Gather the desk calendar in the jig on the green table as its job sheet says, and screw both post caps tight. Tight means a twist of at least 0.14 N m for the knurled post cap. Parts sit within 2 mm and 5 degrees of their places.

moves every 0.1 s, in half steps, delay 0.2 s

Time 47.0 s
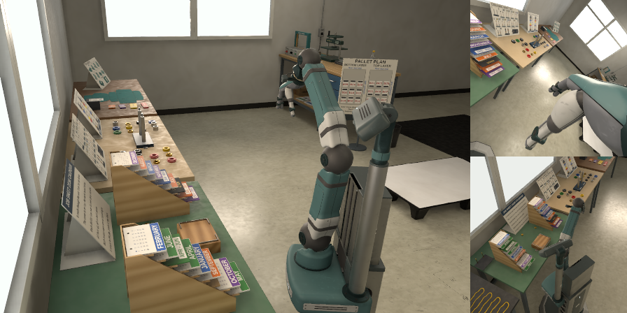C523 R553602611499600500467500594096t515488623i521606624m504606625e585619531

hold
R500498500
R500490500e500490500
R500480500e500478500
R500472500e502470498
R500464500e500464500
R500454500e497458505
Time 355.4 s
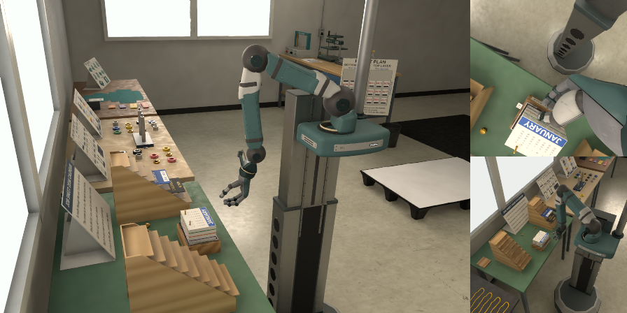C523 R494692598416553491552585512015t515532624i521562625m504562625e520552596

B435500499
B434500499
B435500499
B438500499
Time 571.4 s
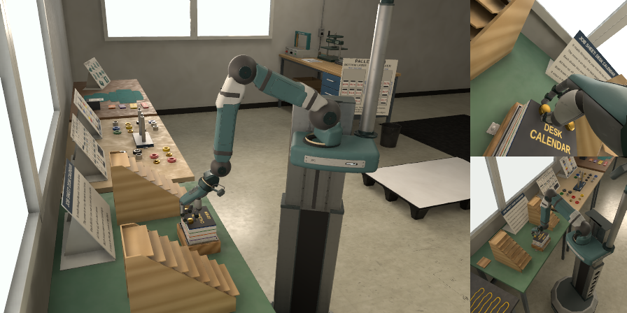C523 R464697562500600500401500485006t509532625i522562626m506545570e509558573

Rt508514496
Rt502500499i498501500
Rt501496499i498504500
Rt500495499i498505500
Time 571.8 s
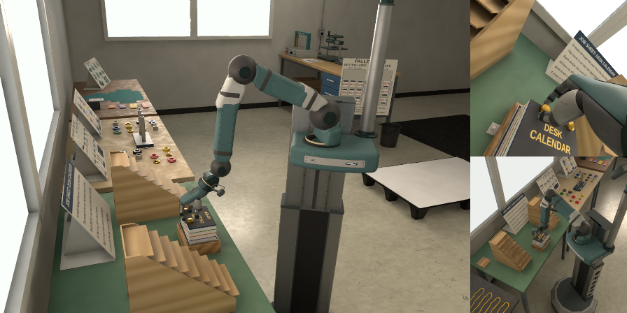C523 R464697562500600500401500485008t516532625i516564626m506545570e509559573

Rt497496500i502503500
Rt490499500i508500500
Rt485504500i513496500
Rt486508500i513493500
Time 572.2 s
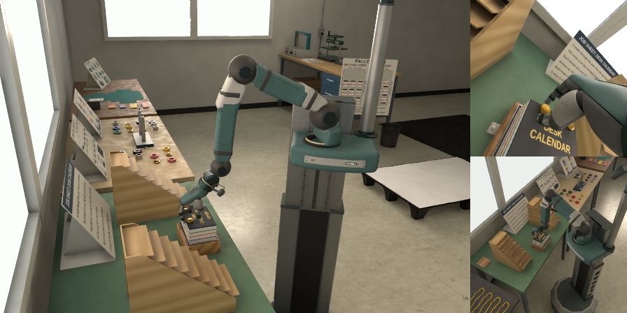C523 R464697562500600500401500485015t515527624i516569626m506545570e509559573

Rt493509500i507492499
Rt502511500i499490499
Rt509513499i494488497
Rt511512498i494488497
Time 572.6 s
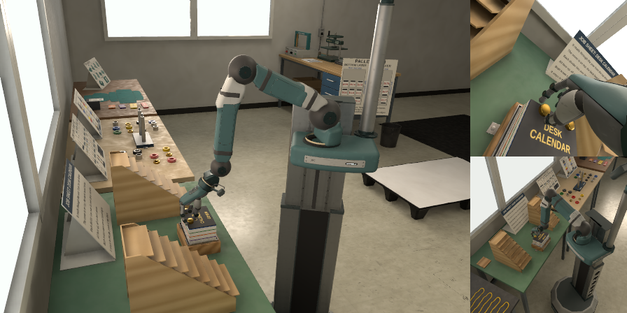C523 R464697562500600500401500485005t500533624i530562626m506545570e509558573

Rt511508499i495492497
Rt512508499
Rt512508498i495492497
Rt512510497i494492496
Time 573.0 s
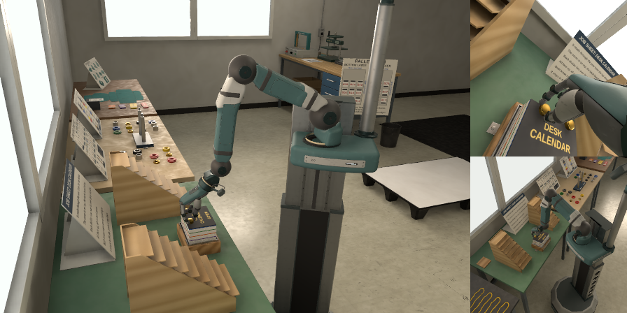C523 R464697562500600500401500485000t503536625i527558626m506545570e509558573

Rt512511496i494491496
Rt511512496i494490496
Rt510513495i495489496
Rt509514495
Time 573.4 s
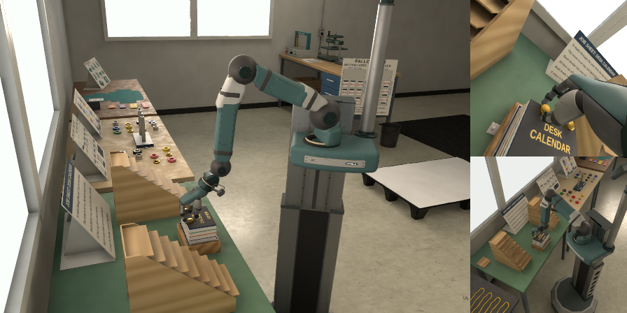C523 R464697562500600500401500485007t510532625i521562626m506545570e509558573

hold
Rt501498500i499502500
Rt500495500i499505500
Rt498495500i501504500
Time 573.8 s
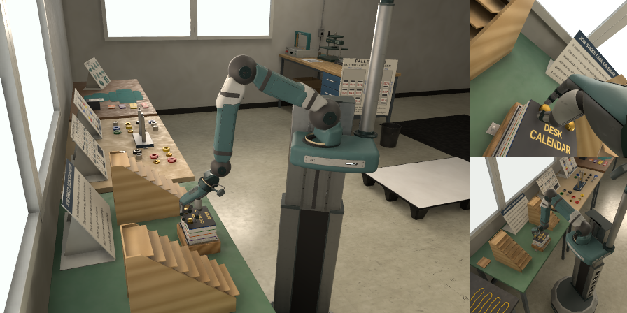C523 R464698562500600500401500485008t518532624i515564626m506545570e509559573

R500500500t493497500i506502500
Rt487502500i512498500
Rt485506500i514494500
Rt489508500i509493500
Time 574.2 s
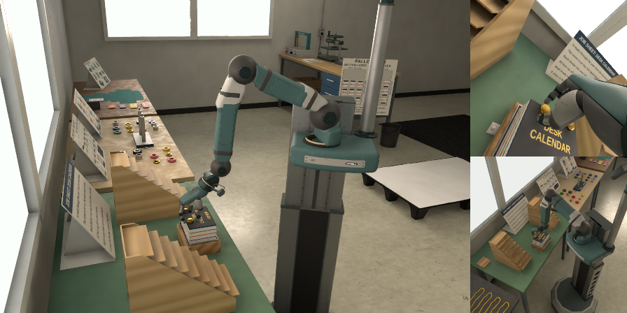C523 R464697562500600500401500485015t513527624i519568626m506545570e509559573

Rt498509499i502491499
Rt506512499i495488498
Rt510513498i493487496
Rt511509499i495492497
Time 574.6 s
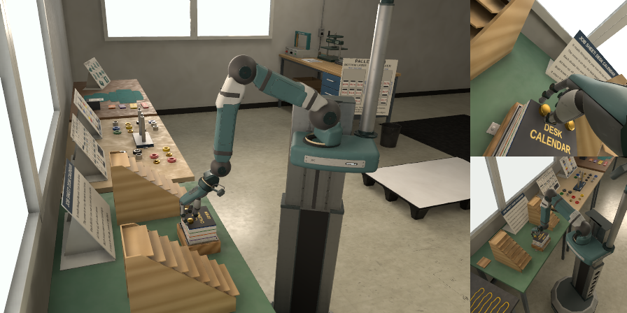C523 R464698562500600500401500485002t501535624i529559625m506545570e509559573

Rt512508499i496493497
Rt512509498i496493497
Rt512510497i495492497
Rt511511496i494492496
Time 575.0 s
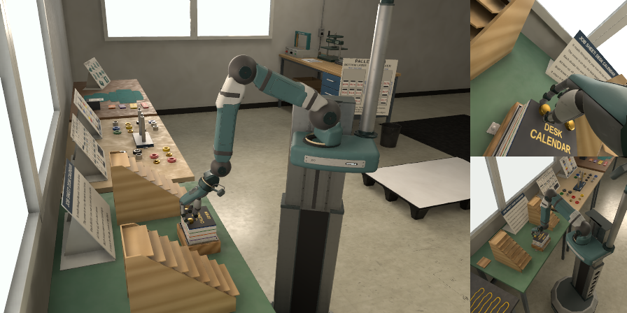C523 R464697562500600500401500485002t504534625i526559625m506545570e509559573

Rt511512496i494491496
Rt511513496i495490496
Ri497488496
Rt508514495
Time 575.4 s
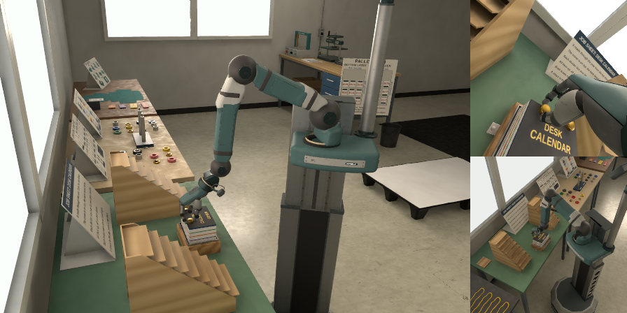C523 R464698562500600500401500485007t511532625i520563626m506545570e509559573

Rt502499499i498502500
Rt501496499i498505500
Rt499495500
Rt495497500i503503500
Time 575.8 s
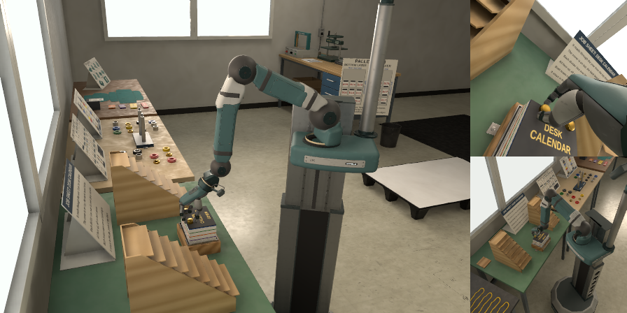C523 R464698562500600500401500485009t517531624i516565626m506545570e509559573

Rt489500500i509500500
Rt485505500i514495500
Rt487507500i513493500
Rt495509500i506492500
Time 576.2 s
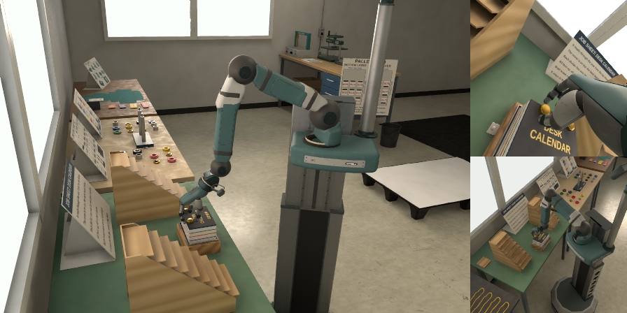C523 R464698562500600500401500485014t509528624i521568626m506545570e509559573

Rt504511499i498490498
Rt510513498i493487496
Rt512509499
Ri495493498
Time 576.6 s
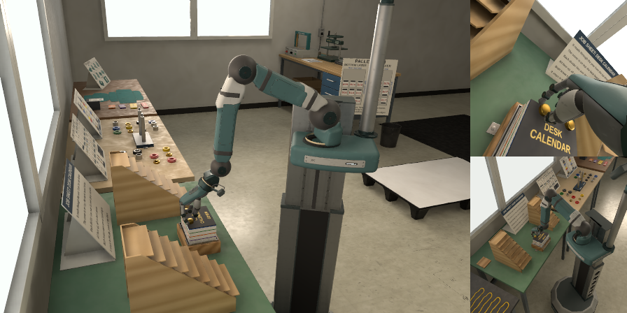C523 R464698562500600500401500485000t502536624i529558625m506545570e509559573

Rt511508498i495493497
Rt511509498i495493497
Rt511510497i494492497
Rt511512496i494491496
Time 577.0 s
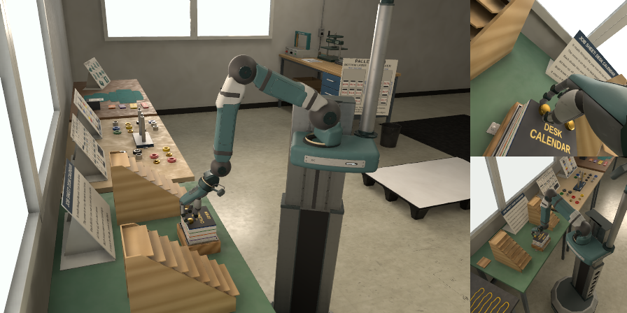C523 R464697562500600500401500485003t505534625i525559626m506545570e509559573

Rt511513495i495490496
Rt510514495i496489496
hold
Rt502500500i497501500
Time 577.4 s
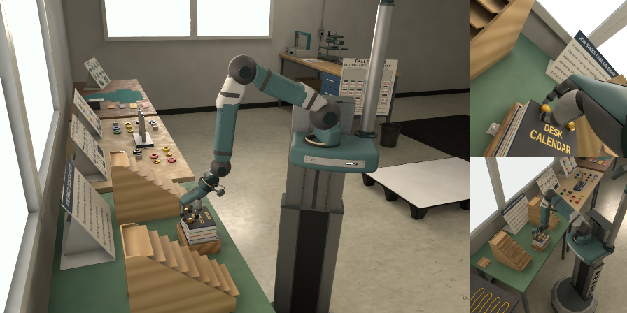C523 R464698562500600500401500485007t513531625i519563626m506545570e509559573

Rt501497500i499503500
Rt500495500i499505500
Rt498496500i501503500
Rt492499500i507501500
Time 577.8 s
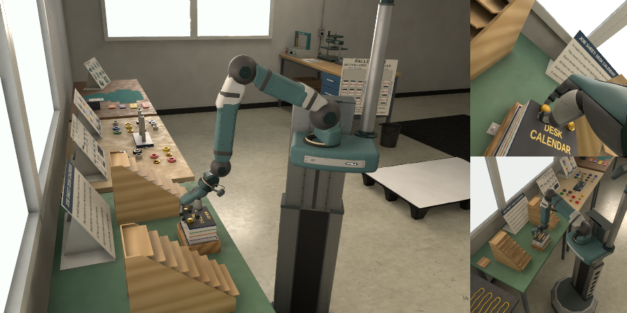C523 R464697562500600500401500485011t517530625i515566626m506545570e509559573

Rt486503500i512497500
Rt485507500i513494500
Rt491508499i508493499
Rt500510499i501491499
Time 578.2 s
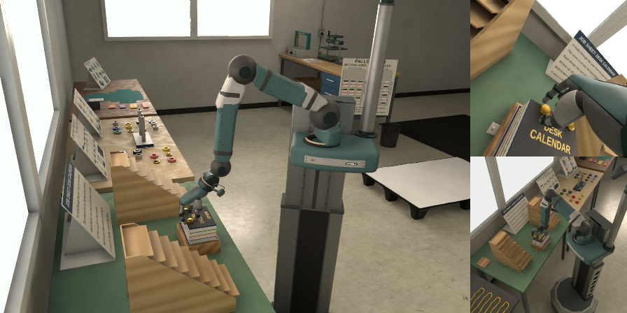C523 R464698562500600500401500485013t509528625i522568626m506545570e509559573

Rt508512498i495488497
Rt511513498i494487497
Rt511508499i495492498
Rt511508499
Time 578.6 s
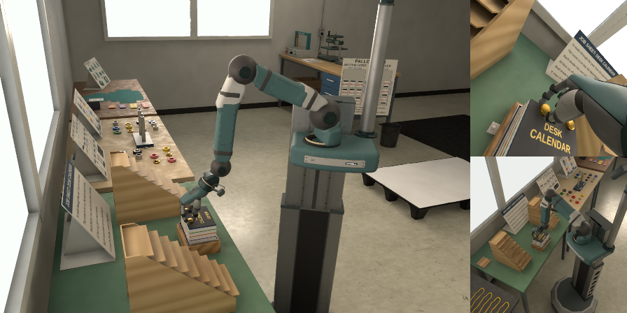C523 R464698562500600500401500485000t502536624i528558625m506545570e509559573

Rt512509498i495493497
Rt512510497i495492496
R500502500t512511496i494492496
Rt511512496i494491496
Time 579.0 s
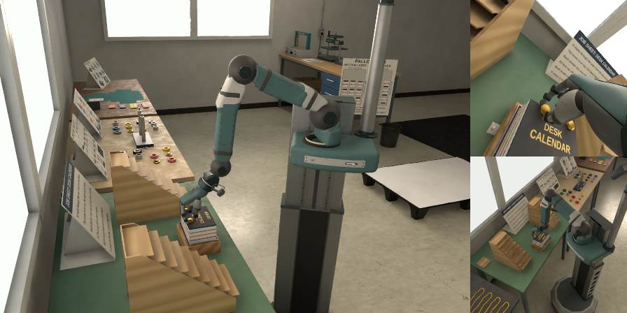C523 R464697562500600500401500485004t506533625i525559626m506545570e509558573

Rt511513496i495489496
Ri497488496
Rt507514495
Rt502499499i498502500
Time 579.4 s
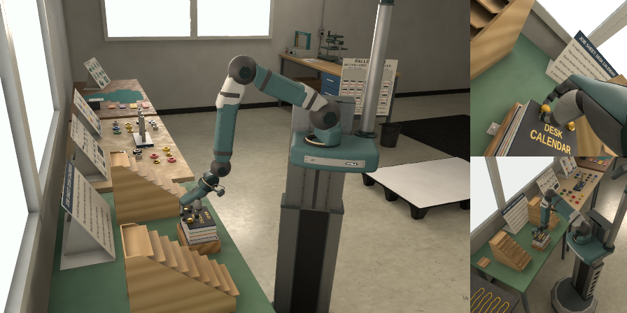C523 R464698562500600500401500485008t514531625i517563626m506545570e509559573

Rt501495499i499505500
Rt499495500
Rt494497500i505503500
Rt488501500i511499500
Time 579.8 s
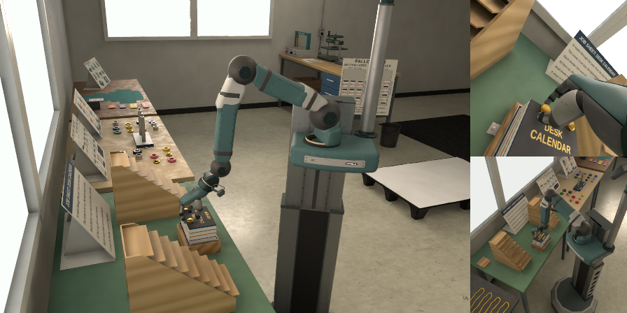C523 R464698562500600500401500485012t517529624i515567626m506545570e509559573

Rt485506500i514495500
Rt488508500i510493500
Rt496509500i503491499
Rt505511499i497489498
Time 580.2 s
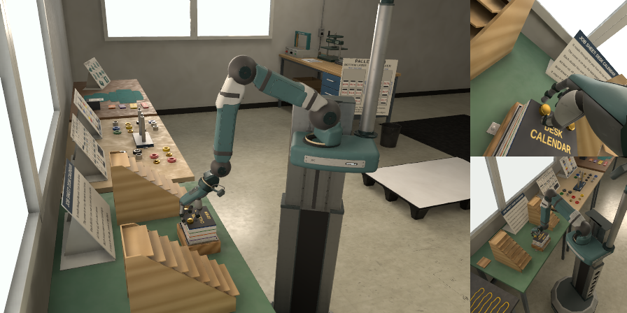C523 R464698562500600500401500485010t503530624i528566626m506545570e509559573

Rt510513498i494487496
Rt512509499i495492497
hold
hold
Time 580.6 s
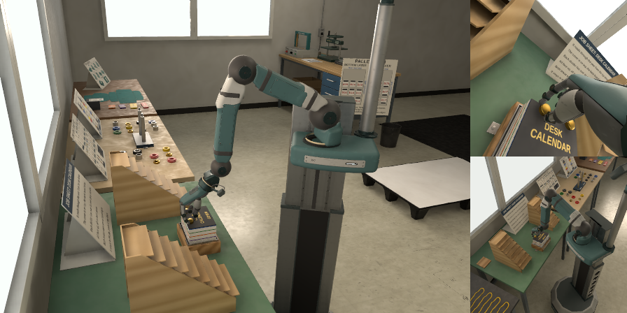C523 R464698562500600500401500485000t502536624i528557625m506545570e509559573

Rt510509498i496492497
hold
Rt510510497i496492497
Ri496492497
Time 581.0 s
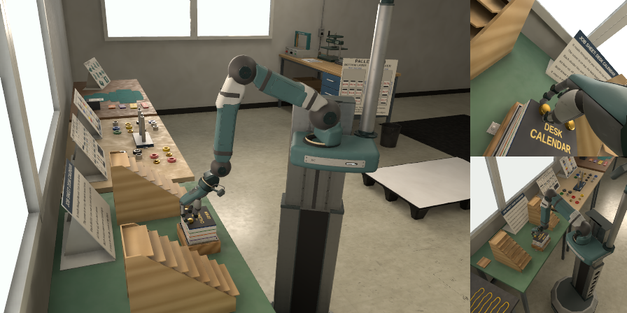C523 R464698562500600500401500485003t505534625i526559625m506545570e509559573

Ri496492497
Rt509512497
Rt500500499i500502500
Rt498498499i502504500
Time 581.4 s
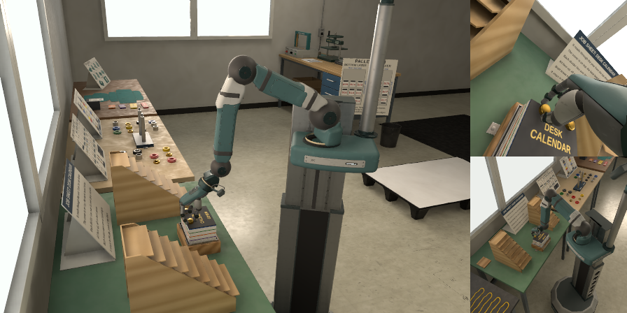C523 R464698562500600500401500485006t508532625i523561626m506545570e509559573

Rt497497500i502505500
Rt497499500i503503500
Rt495501500i504500500
Rt494504500i505497500
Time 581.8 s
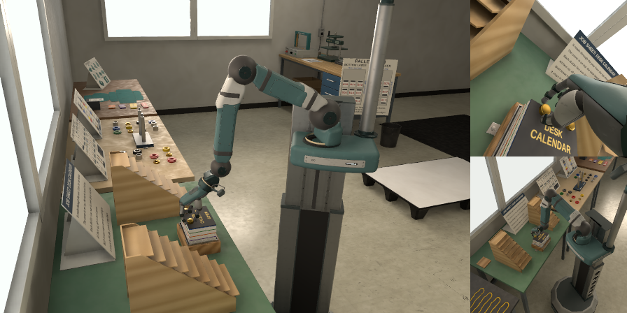C523 R464698562500600500401500485011t506530624i525566626m506545570e509559573

Rt494504500i505496500
Rt499506500i502495500
Rt505509499i497491498
Rt509512499i493488497
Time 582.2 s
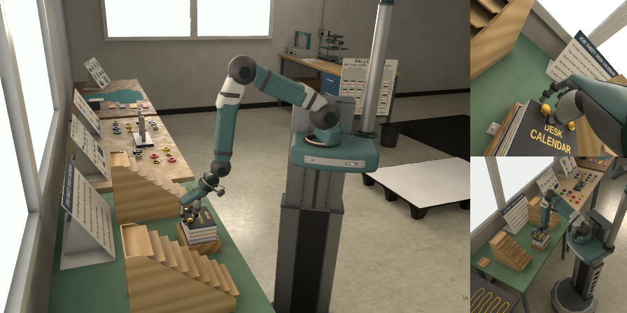C523 R464698562500600500401500485006t499533625i531563626m506545570e509559573

Rt510512498i493488496
Rt511508499i495493498
Ri497493498
hold
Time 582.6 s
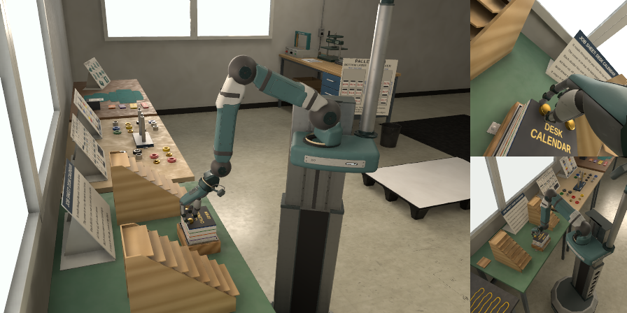C523 R464698562500600500401500485000t502536624i527557625m506545570e509559573

hold
Rt509509499i497492497
hold
hold
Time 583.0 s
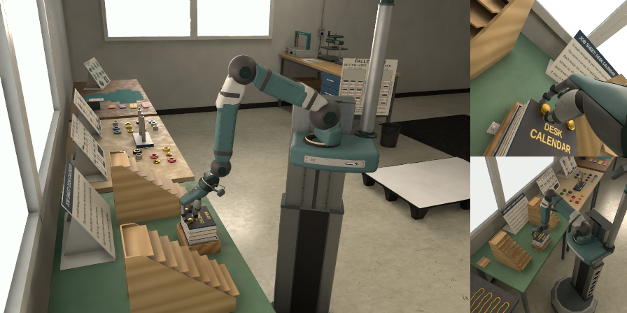C523 R464698562500600500401500485002t504535625i527558626m506545570e509559573

hold
hold
Rt504510498i499493498
Rt498503499i502500499
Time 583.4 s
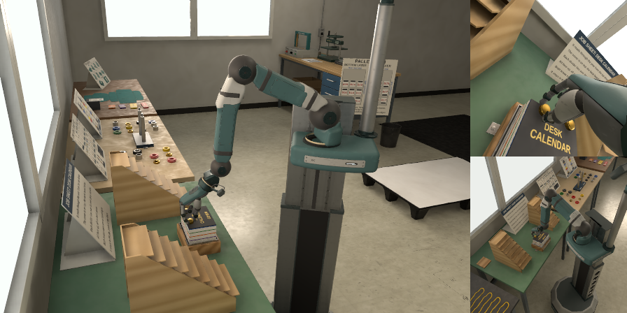C523 R464698562500600500401500485003t505534625i526559626m506545570e509559573

Rt495499499i504504500
Rt498497499i502506500
Rt503495500i496507501
Rt510494500i490507500
Rt513495500i488505500
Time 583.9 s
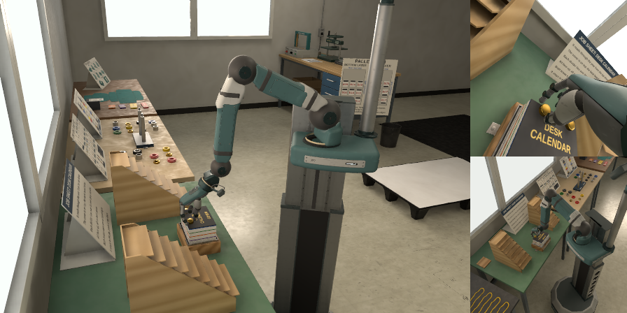C523 R464698562500600500401500485005t501533624i530562625m506545570e509559573

Rt499501500i501499500
Rt501499500i498500500m500499503
Rt504497500i496500500m500499505
hold
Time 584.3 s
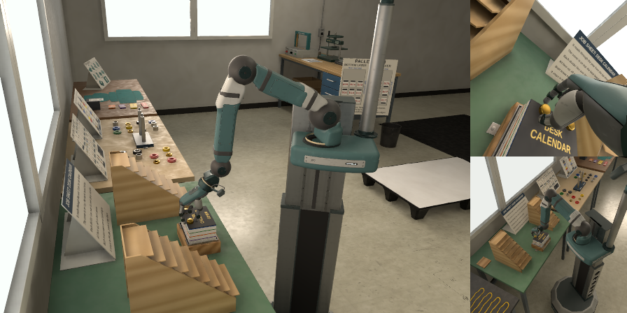C523 R464698562500600500401500485013t511528625i520568626m506545570e509559573

hold
R500500502
R498500504i499500500
hold
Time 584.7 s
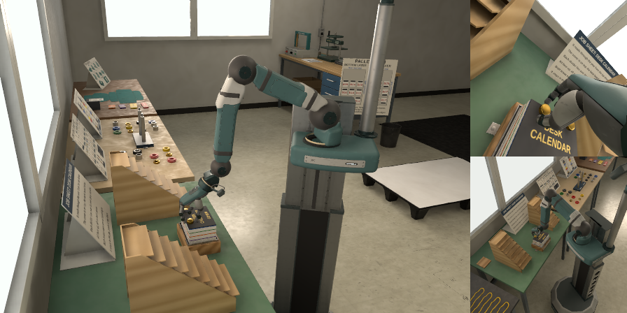C523 R464698562500600500401500485016t515525625i516568626m506544574e509559573

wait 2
Rt500505500i500493500
hold
Rt500505500i500493500
Rt500505500i500498499
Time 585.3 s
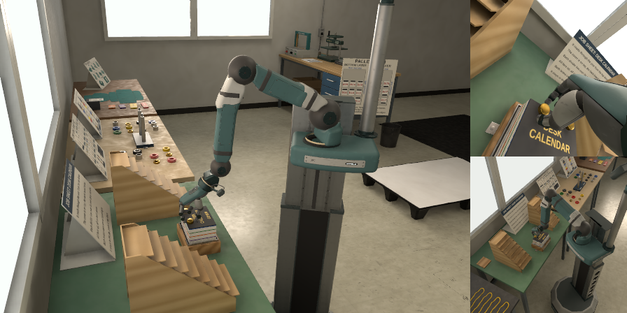C523 R464698563500600500401500485014t515526625i515567626m506544574e509559573

Rt500503499i501493498
R502502500t501507498i502488497m500500497
Rt501511496i503484495
Rm500500497
Rm500500497
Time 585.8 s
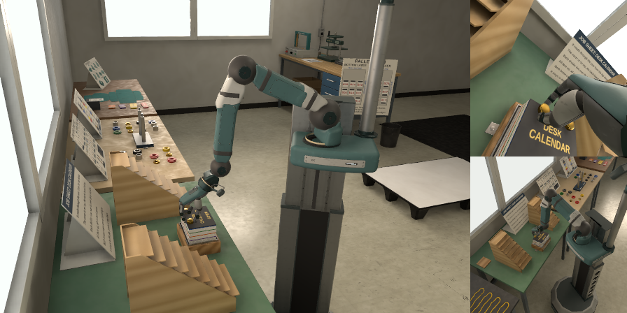C523 R464698563500600500401500485009t515530624i515564626m506544574e509559573

Rm500500497
Rm500500497
hold
Rm500500497
hold
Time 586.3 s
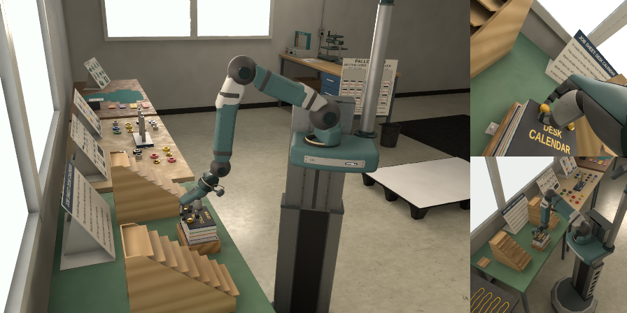C523 R464698563500600500401500485008t515530624i516563626m507544568e509559573

hold
Rm500500497
hold
hold
Ri501486496m500501499
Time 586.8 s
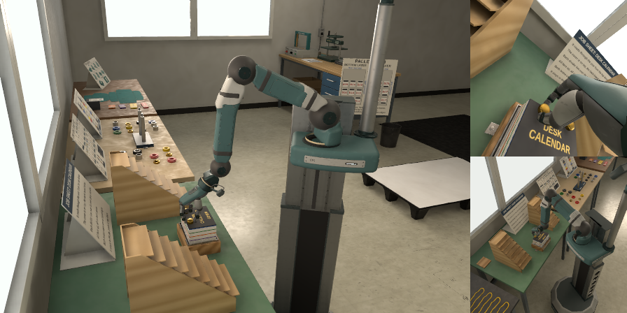C523 R464698563500600500401500485009t515530624i516563626m507544565e509559573

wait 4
Rt501506498i501494498m500500501
Rt500496500i500504500m500500502
Rt498495500i501504500m500500503
Rt493497500i506502500m500500503
Rt488502500i511498500
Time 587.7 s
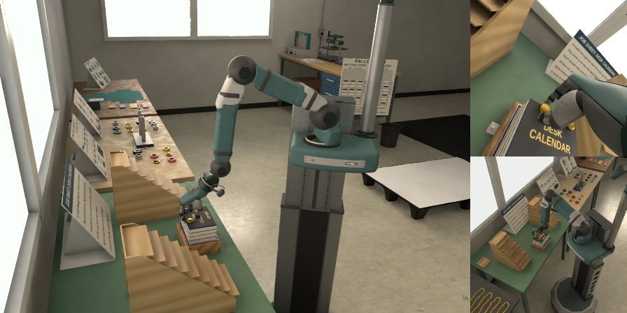C523 R464698563500600500401500485010t515530624i515565626m507545564e509559573

Rt486506500i513494500m500500502
Rt491507500i509493500
Rt499509500i502492499m500500502
Rt507512499i496489497
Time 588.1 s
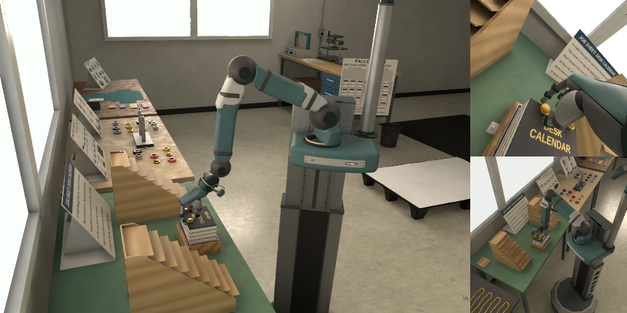C523 R464698563500600500401500485009t501530624i528564626m507545567e509559573

Rt510513498i493487496
Rt511508499i495491497
Ri495491497
Rt511508498i495491497
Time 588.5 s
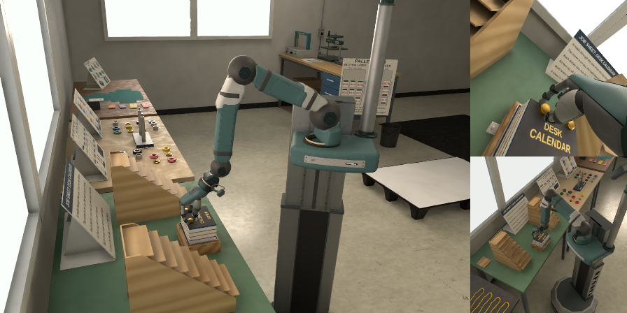C523 R464698562500600500401500485000t502536624i527558626m507545569e509559573

Rt511509498i494491497
Rt511510497i494491496m500500501
Rt512511496i495490496
Rt511512496i495489496
